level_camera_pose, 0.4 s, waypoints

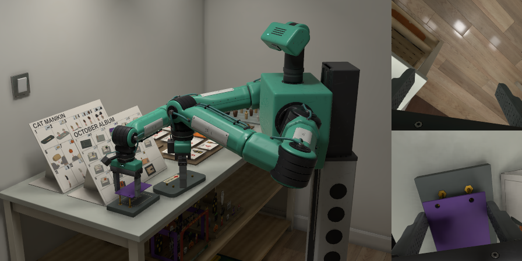R -249 802 1704, 0 100 0, -87 0 50, 79. L -39 624 1431, 0 100 0, 2 0 -100, 110. Base. Camera 876, 0 32 95, 100 0 0
R438701676500600500413500550079 L490656608500600500502500400110 B500500500

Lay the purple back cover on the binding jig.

R438708676499600499413500550075
